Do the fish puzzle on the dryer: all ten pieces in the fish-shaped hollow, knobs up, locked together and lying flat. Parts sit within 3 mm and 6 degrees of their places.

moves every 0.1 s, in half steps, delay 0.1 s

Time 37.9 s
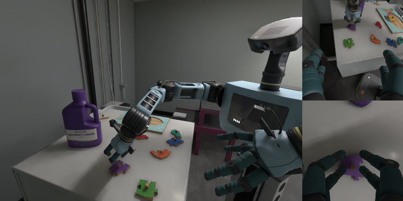C519 R468598369460586532563500578025t519479631i519521631m481521631r481479631e520545422 L542558317438564546553490584112t519566631i519434631m481434631r481566631e620583275

hold
hold
hold
R501512502
R501526502
R501536502
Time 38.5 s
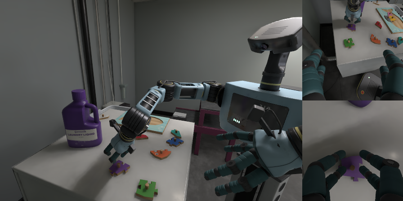C519 R468599369460586532563500578025t519479631i519521631m481521631r481479631e520545422 L542558317438564546553490584112t519566631i519434631m481434631r481566631e620582275

R501536502t500505500i500495500m500495500r500505500
R501528502
R501520502t500505500m500495500
R501510502t500505500i500495500m500495500r500505500
Rt500505500i500496500m500495500r500505500
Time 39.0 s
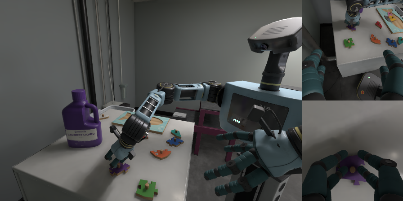C519 R467605369460586532563500578016t519484631i519516631m481517631r481483631e520548422 L542558317438564546553490584112t519566631i519434631m481434631r481566631e620582275

Rt500505500i500495500m500495500r500505500
Rt500505500i500495500m500495500r500505500
Rt500505500i500495500m500500499r500499500
Rt500505499i500495500m500500499r500500499
Rt500504500i500495500
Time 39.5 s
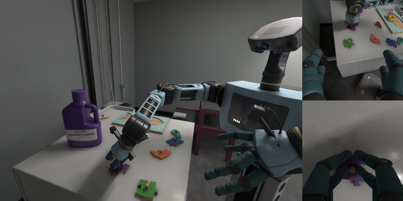C519 R467606369460586532563500578003t519491631i519510631m481513632r481486632e520548422 L542558318438564546553490584112t519566631i519434631m481434631r481566631e620582275

Rt500503500i500495500
Rt500502499i500497498m500495498r500505498
Rt500503498i500496497m500494498r500506498
hold
Rt500502499
